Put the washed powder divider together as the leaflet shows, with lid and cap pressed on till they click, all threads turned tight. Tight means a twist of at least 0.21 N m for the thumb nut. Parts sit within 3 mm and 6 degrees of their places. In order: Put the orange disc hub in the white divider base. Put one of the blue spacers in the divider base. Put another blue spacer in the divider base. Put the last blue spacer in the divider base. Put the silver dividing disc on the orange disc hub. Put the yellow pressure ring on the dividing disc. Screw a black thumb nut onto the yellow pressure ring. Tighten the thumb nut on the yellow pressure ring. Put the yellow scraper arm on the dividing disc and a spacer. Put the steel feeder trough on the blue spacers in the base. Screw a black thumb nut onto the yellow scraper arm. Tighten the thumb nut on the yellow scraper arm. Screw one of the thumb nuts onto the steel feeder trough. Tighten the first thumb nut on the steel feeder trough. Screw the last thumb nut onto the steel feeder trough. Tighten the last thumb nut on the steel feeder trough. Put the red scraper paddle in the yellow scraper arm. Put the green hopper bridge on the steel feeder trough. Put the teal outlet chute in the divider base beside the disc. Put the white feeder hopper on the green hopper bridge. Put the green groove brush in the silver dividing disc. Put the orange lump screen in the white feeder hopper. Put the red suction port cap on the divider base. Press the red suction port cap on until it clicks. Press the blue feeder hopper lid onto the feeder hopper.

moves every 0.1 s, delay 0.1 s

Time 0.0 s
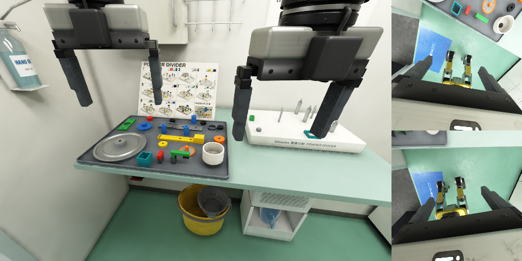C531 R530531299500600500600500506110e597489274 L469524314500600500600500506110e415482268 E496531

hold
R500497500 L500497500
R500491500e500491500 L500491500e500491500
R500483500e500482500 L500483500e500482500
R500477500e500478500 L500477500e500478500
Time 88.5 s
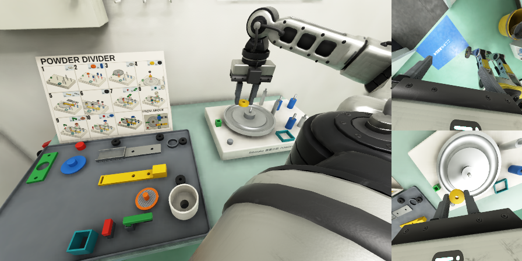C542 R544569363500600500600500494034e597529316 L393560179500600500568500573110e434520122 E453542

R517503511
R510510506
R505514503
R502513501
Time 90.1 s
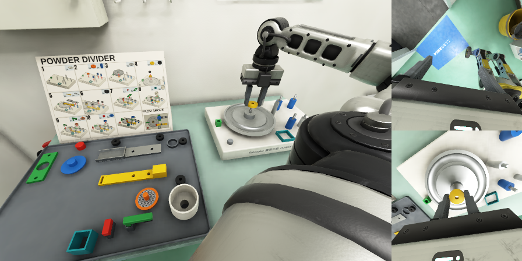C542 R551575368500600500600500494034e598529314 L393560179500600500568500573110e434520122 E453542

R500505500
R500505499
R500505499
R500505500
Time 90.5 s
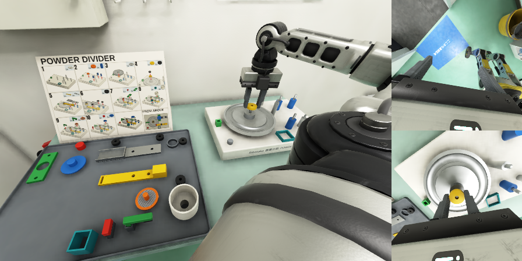C542 R551578368500600500600500494034e598528314 L393560179500600500568500573110e434520122 E453542

R500506500
R500506500
R500505500
R500505500
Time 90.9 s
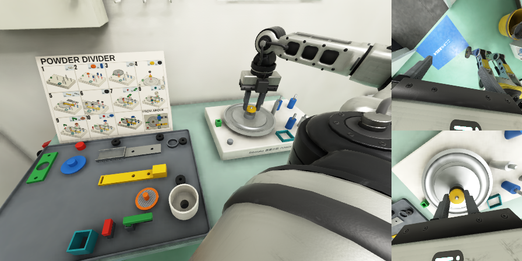C542 R551580368500600500600500494034e598528314 L393560179500600500568500573110e434520122 E453542

R500505500
R500505500
R500504500
R500503500
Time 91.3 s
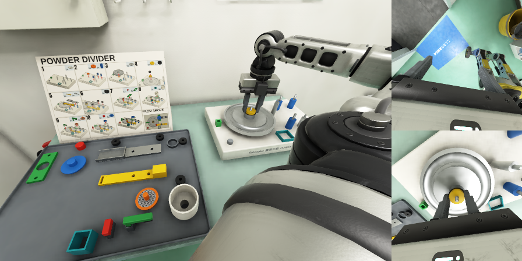C542 R551582368500600500600500494034e598528314 L393560179500600500568500573110e434520122 E453542

R500502500
hold
hold
R500501500500500500511
hold
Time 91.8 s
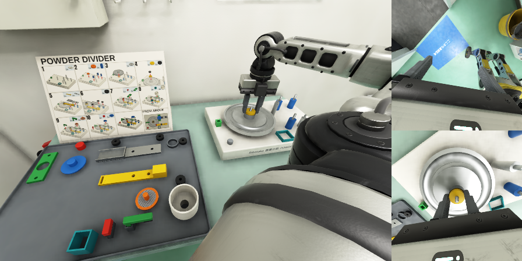C542 R551583368500600500600500494036e598528314 L393560179500600500568500573110e434520122 E453542

hold
hold
R500495500
R500487500
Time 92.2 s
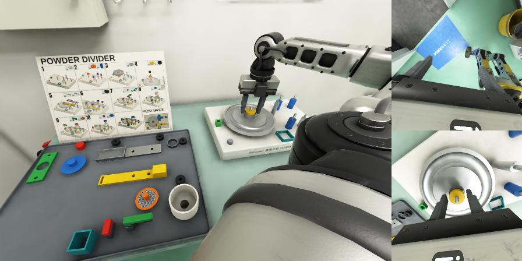C542 R551582368500600500600500494045e598528313 L393560179500600500568500573110e434520122 E453542

R497480500500500500503
R493477498500501500500
R486479496500504500500
R477485494500509500500
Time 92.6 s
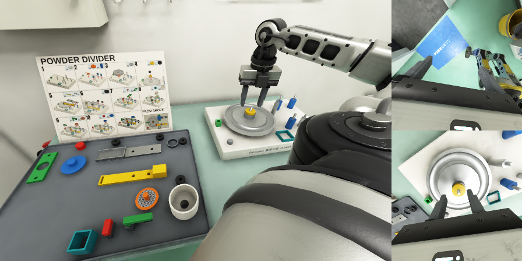C542 R548573367500600500600500491048e597528315 L393560179500600500568500573110e434520122 E453542

R470493492500513500500
R466500490499516500500
R464506489499517500500
R463511490500517500500
